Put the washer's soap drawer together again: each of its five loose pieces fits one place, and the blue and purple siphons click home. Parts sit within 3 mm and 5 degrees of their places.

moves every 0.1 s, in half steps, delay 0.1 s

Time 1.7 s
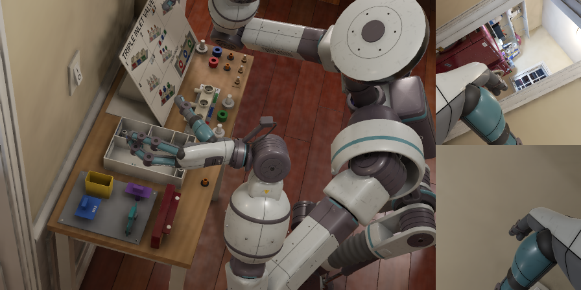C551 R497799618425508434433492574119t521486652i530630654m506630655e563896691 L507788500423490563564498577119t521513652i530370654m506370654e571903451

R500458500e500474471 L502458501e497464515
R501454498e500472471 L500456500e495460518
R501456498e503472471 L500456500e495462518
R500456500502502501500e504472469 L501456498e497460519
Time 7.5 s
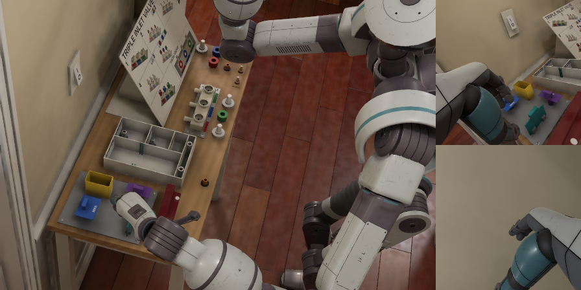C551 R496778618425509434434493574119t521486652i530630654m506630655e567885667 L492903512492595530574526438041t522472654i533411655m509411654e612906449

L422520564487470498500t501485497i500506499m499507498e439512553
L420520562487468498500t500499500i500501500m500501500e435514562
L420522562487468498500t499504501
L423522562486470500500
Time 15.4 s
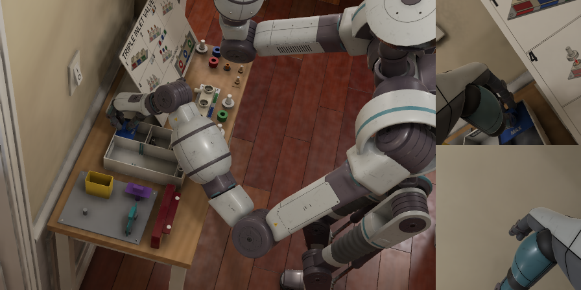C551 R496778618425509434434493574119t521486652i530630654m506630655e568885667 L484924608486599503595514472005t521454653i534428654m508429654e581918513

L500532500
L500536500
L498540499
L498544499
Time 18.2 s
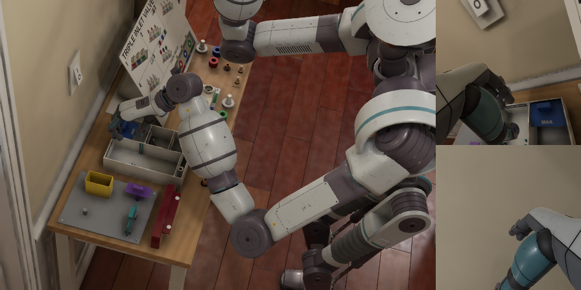C551 R496778618425509434433493574119t521486652i530630654m506630655e568885667 L489913588487599497595513529039t521472653i534413654m509413655e581917514

L519496438498448499500
L514496449497458498500
L510498459497464498500e524524554
L510498456498460499500e561550615
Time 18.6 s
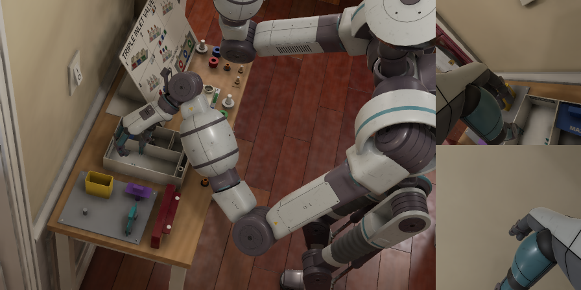C551 R495778617425509434433493574119t521486652i530630654m506630655e568885667 L492912575490599494579512560039t521472653i534413654m509413655e583920519

L518502444498452499500e581554657
L520502434498444499500e575534655
L520506429496440499500e555512635
L519512431496442499500e539498612
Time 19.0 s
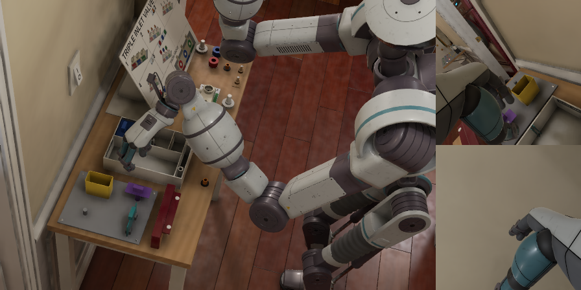C551 R496778618425509434434493574119t521486652i530630654m506630655e568885667 L496912561493599492550510586039t521472653i534413654m509413655e598928549

L517520434497444498500e527490590
L514522447497452498500e516488566
L510524466496468499500e510494535
L505520484496484499500e508500513
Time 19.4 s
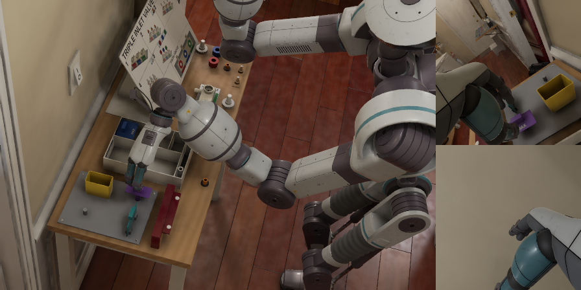C551 R495778618425509434434493574119t521486652i530630654m506630655e568885667 L498916552497599490525510596039t521472653i534413654m509413655e602926563

L502510494
hold
hold
hold
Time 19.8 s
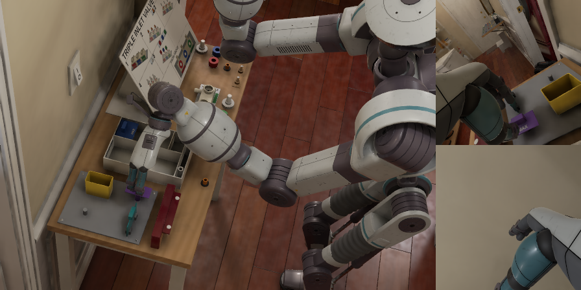C551 R495778618425509434434493574119t521486652i530630654m506630655e568885667 L499917551497599489523511597039t521472653i534413654m509413655e603926563

L497510501497500501500t500497500i500502500m500503500
L496522499t500495500i500504500m500505500e502508482
L496528499t500495500m501505500e502510475
L495526497498500499500t500496500i500504500m501505500e501510477
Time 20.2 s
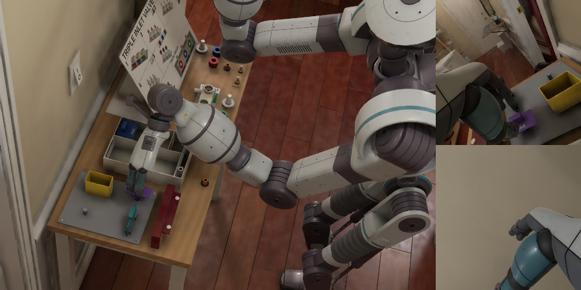C551 R495778618425509434433493574119t521486652i530630654m506630655e568885667 L498921551497599488523513597029t521467653i534417654m509418655e603927560

L497520498t500496500i500503500m500505500e502508482
L500516500500500500500i500504500m500505500e504506486
Lt500496500i500504500m500506500
L500502500t500496500m500506500
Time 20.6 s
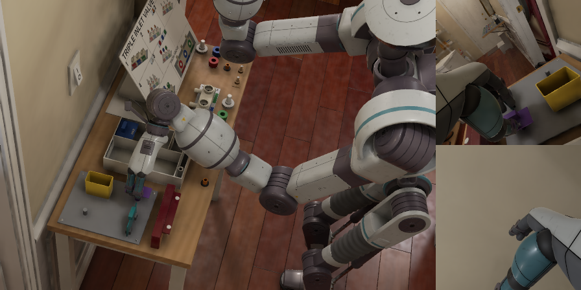C551 R496778618425509434433493574119t521486652i530630654m506630655e568885667 L497924551497599487523513596019t521463653i534421654m509425655e603928558

Lt500496500i500504500m500506499
Lt500496500i500504500m500506499
Lt500496500i500504500m500505500
Lt500496500i500504500m500504500
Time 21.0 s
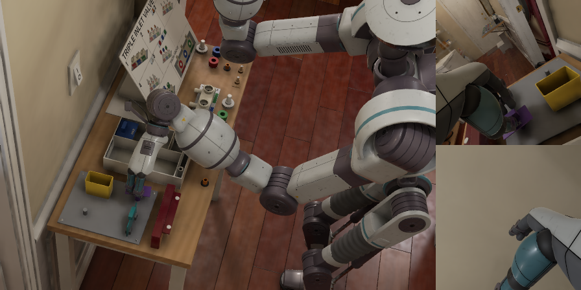C551 R495778618425509434433493574119t521486652i530630654m506630655e568885667 L497924551497599487523513596011t522459653i534425654m509430654e603928558

Lt500501500i500504500m500499500
Lt500497499i499500500m500501499
Lt500492497i499501499m499504498
Lt501487496i499502498m499506497
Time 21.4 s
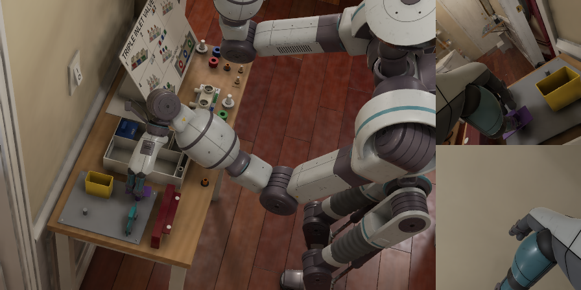C551 R495778618425509434434493574119t521486652i530630654m506630655e568885667 L497924551497599487523513596009t522458653i533426654m509431654e603928558

L500498500i500504499
L500486500m500506498
L501472503500502500500e495494516
L502454511500512500500i499504498e493492514
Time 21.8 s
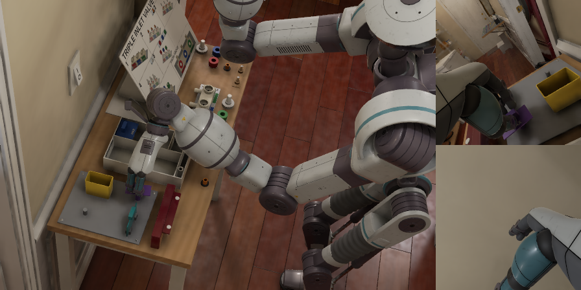C551 R495778618425509434434493574119t521486652i530630654m506630655e568885667 L497921551497599487523513596008t522457653i534427654m509431654e603927559

L505442522500524500500e492496502
L505442537498542499500e492504468
L509458552498554499500e493512442
L510472562498560499500e490514424
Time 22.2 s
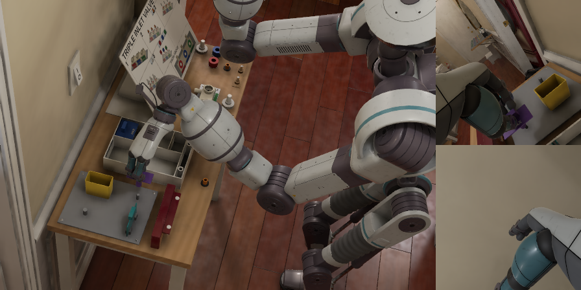C551 R496778618425509434433493574119t521486652i530630654m506630655e568885667 L498910558494599487548514586008t522457653i533427654m510431654e601928554

L511480567501562498500e484510415
L511484570501564498500e478502414
L512488573501562498500e483500431
L512492573502562497500e490498450
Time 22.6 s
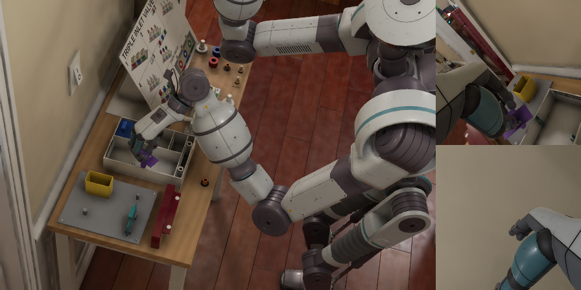C551 R495778618425509434433493574119t521486652i530630654m506630655e568885667 L501907573490599489581515557008t522457653i533427654m510431654e597929537

L512496573502562497500e498500467
L512500573502564497500
L512506573502564497500
L510510572501562498500e492496461
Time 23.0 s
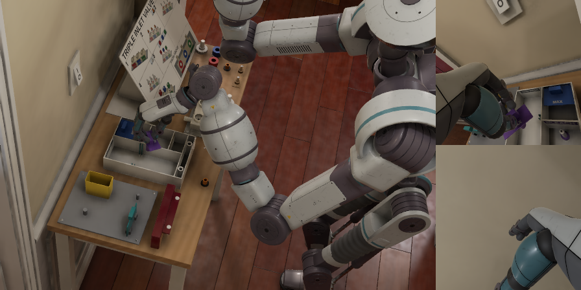C551 R496778618425509434433493574119t521486652i530630654m506630655e568885667 L503906588488599493598513516008t522457653i533427654m510431654e597929532

L510516569501562498500e468480421
L507528558501558498500e457470398
L505536544504552498500e464468402
L503536528504534498500e484482434
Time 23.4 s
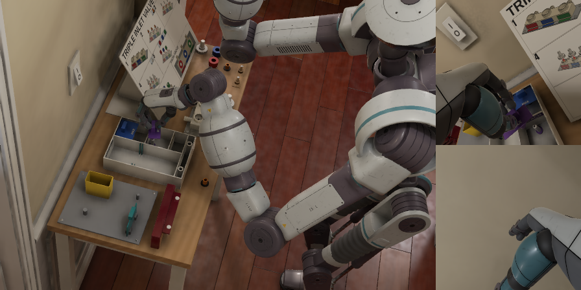C551 R495779618425509434433493574119t521486652i530630654m506630655e568885667 L505911600487599497596512476008t522457653i533427654m510431654e589924515

L503524514504518498500
L501514506
hold
L500502500
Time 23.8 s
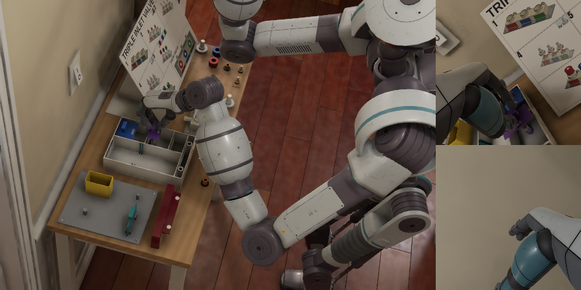C551 R496778618425509434434493574119t521486652i530630654m506630655e568885667 L506915602487599499594512469008t522457653i533427654m510431654e589924511

hold
Lm499506497
hold
L500500500500502500500
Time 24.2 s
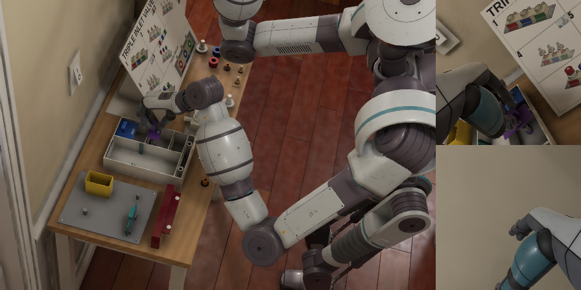C551 R495778618425509434433493574119t521486652i530630654m506630655e568885667 L506915602487599499594512469008t522457653i533427654m509431654e590924511

L500504500497506501500
L499508497497508501500
L499510497498510499500
L500510500500508500500
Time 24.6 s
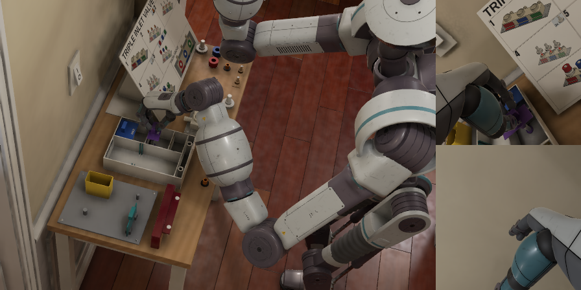C551 R495778618425509434433493574119t521486652i530630654m506630655e568885667 L506916602487599498592511463008t522457653i533427654m509432654e589923509

L500510500
L502514501
L500512500
L500512500
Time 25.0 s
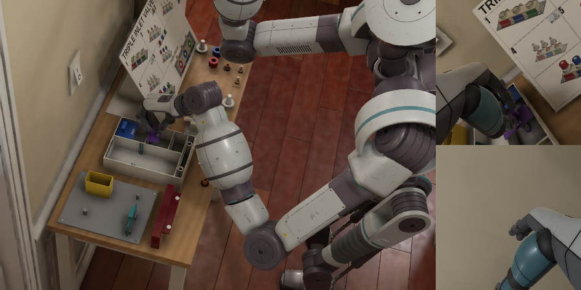C551 R496778618425509434434493574119t521486652i530630654m506630655e568885667 L506919602487599499592512462008t522457653i533427654m509431654e591924508

L498510499
L500512500
L500510500
L500510500
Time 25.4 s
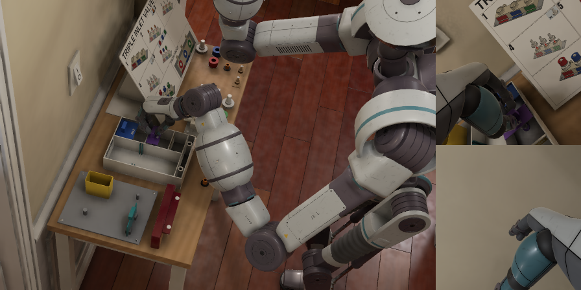C551 R495778618425509434433493574119t521486652i530630654m506630655e568885667 L506921602487599499592511462008t522457653i533427654m509432654e592925508

L500510500
L500512500t500490497i500502500m499506497
L499498502
hold
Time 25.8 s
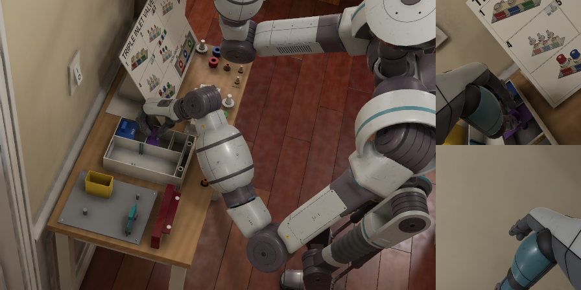C551 R495779618425509434434493574119t521486652i530630654m506630655e568885667 L506922602487599499592511462008t522457653i533427654m509431654e592925508

L500492500
hold
hold
hold
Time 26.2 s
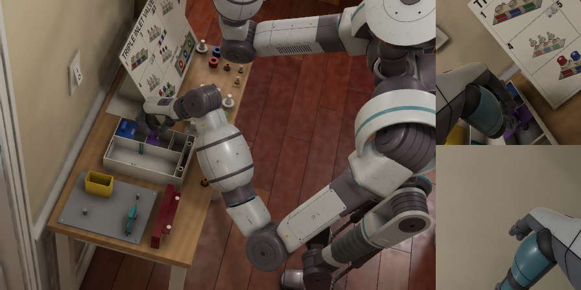C551 R496778618425509434433493574119t521486652i530630654m506630655e568885667 L506921602487599499592512462008t522457653i533427654m509431654e592925508

L500492500
L500486500
L500486500
hold
L500500500
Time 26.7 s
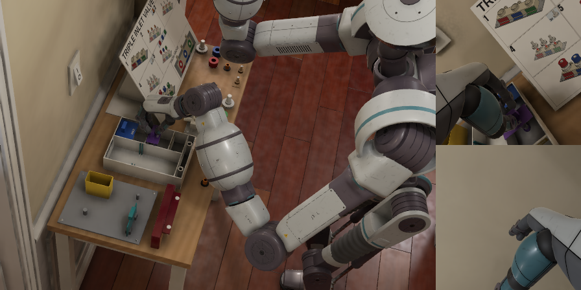C551 R496778618425509434434493574119t521486652i530630654m506630655e568885667 L506919602487599499592512462008t522457653i533427654m509431654e591924508

hold
hold
L500504500499502502500
L500506500497504501500
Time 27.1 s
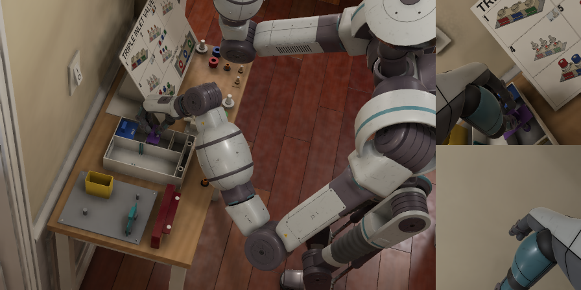C551 R495778618425509434434493574119t521486652i530630654m506630655e568885667 L506919602487599499592512462008t522457653i533427654m509431654e591924508

L501506498
L500504500
L500508500
L500510500
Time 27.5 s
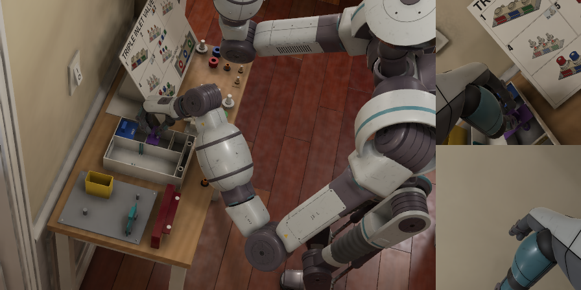C551 R495778618425509434434493574119t521486652i530630654m506630655e568885667 L506921602487599498591511461008t522457653i533427654m509431654e591924508

L500512500
L500510500501500503500
L500508500
hold
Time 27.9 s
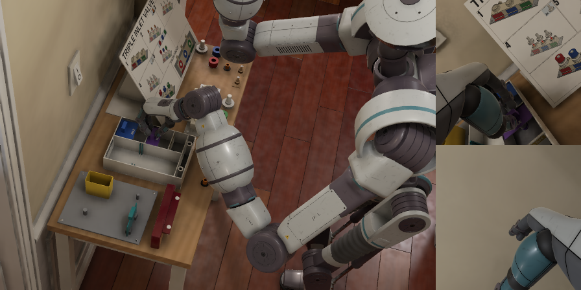C551 R495778618425509434433493574119t521486652i530630654m506630655e568885667 L506923602486599498591512461008t522457653i533427654m509431654e593925507

hold
hold
Lt500482494i499508497m499511494
L500504500t502471489i498513495m499516492
L500508500t502468487i498514495m499517491
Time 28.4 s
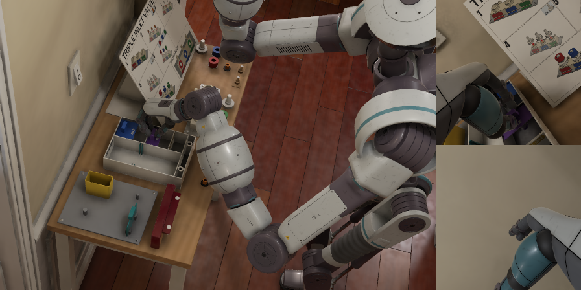C551 R495778618425509434434493574119t521486652i530630654m506630655e568885667 L506923602486599498591513461007t521457653i533428654m509432654e593925507

L500510500
L500514500
L500518500t502469487
L500522500
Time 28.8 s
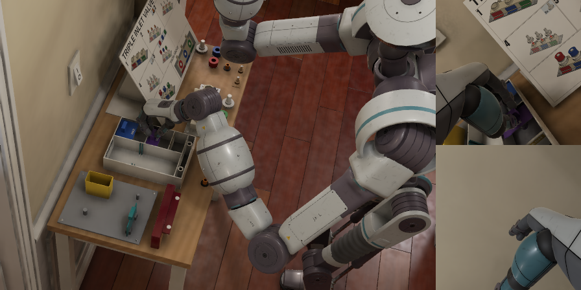C551 R496778618425509434433493574119t521486652i530630654m506630655e568885667 L506924602485599499591513461006t522456652i534428654m512431654e594925507

L500526500
L500532500t503468486m496516492
L500536500
L500540500
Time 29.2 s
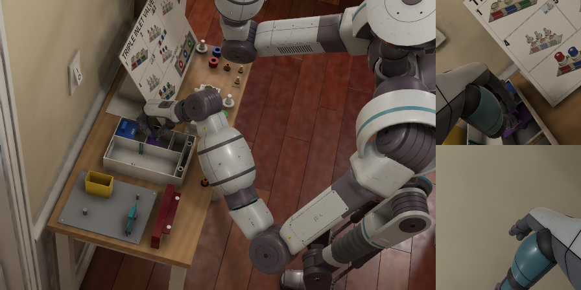C551 R496778617425509434433493574119t521486652i530630654m506630655e568886667 L506924602484599499591514461006t522456652i534428654m512431654e594926506

L499544502
R492504502 L494504501500500500500
L497504501498500496500
hold
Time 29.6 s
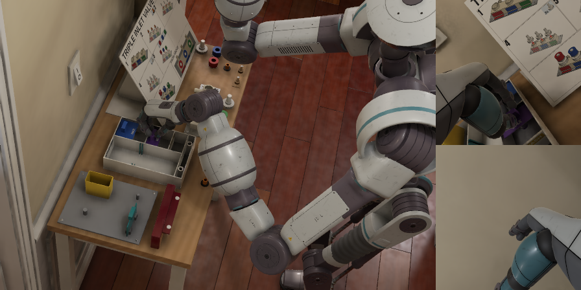C551 R495779618425509434434493574119t521486652i530630654m506630655e568886667 L506924602485599499591514461006t522456652i534428654m512431654e594926507

hold
hold
hold
Lt503470488m495516492
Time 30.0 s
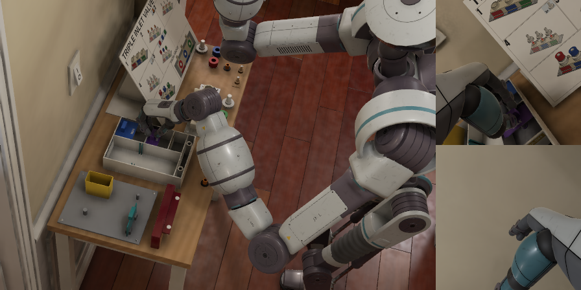C551 R496779618425509434434493574119t521486652i530630654m506630655e568886667 L506924602485599498591513461006t522456652i534428654m512431654e594926507

L502504501t501485495i498506498m497507497
Lt501500500i500499500m501500500
L500502500t501501500m502500500
L500500500m502500500
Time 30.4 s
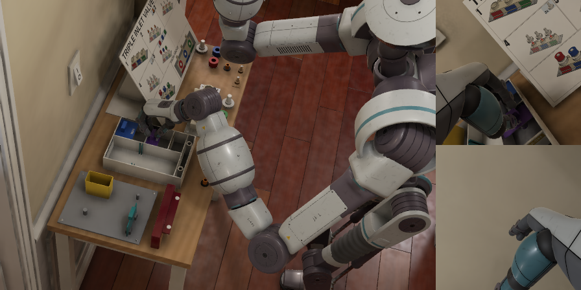C551 R495779618425509434433493574119t521486652i530630654m506630655e568886667 L506924602485599498591513461010t523458653i534426654m512429655e594926507

L502496501t500500499i500499500m501500500
L502492501t500501500m500499500
L500484500t499505500i500495500m500494499
L498478496498496499500t499510500i500491500m498487498
